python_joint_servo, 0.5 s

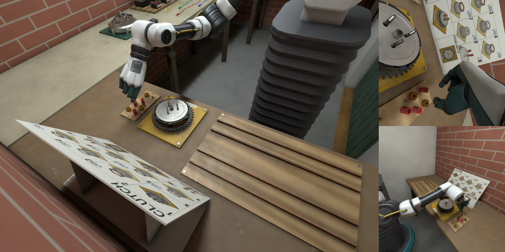R joints 24 36 80 39 -63 -45, 563 -496 88, 20 -36 -91, 87 49 0, 12, tips 15 28 124, 15 67 126, 7 43 74, -10 41 66, -21 39 59. Torso joints 424. Base. Camera 917 -10 558, -53 -37 -76, -51 86 -6
arm.servo_j([0.427, 0.630, 1.399, 0.683, -1.101, -0.778])
arm.gripper.move(0.012)
arm.move_thumb(0.015, 0.028, 0.124)
arm.move_index(0.015, 0.067, 0.126)
arm.move_middle(0.007, 0.043, 0.074)
arm.move_ring(-0.010, 0.041, 0.066)
arm.move_little(-0.021, 0.039, 0.059)
torso.move(0.424)
base.move(0.000, 0.000, 0.000)

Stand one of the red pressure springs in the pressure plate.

arm.servo_j([0.485, 0.570, 1.256, 0.652, -1.032, -0.861])
arm.move_thumb(0.015, 0.027, 0.125)
arm.move_index(0.015, 0.066, 0.126)
arm.move_middle(0.006, 0.044, 0.074)
arm.move_little(-0.021, 0.039, 0.058)
